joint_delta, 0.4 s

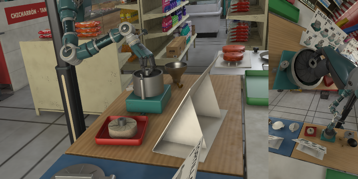R joints 6 36 8 105 13 -84 38, 500 -425 179, -1 0 -100, 77 -64 -1, 27, tips 15 26 124, 23 68 125, 7 67 125, -10 43 56, -22 42 51. Torso joints 842. Base. Camera 651 -1730 588, -16 92 -36, 99 13 -9

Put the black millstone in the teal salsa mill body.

R497495497492495511501485t505536485i498479492m499482492r500500500l501499501 B500500500
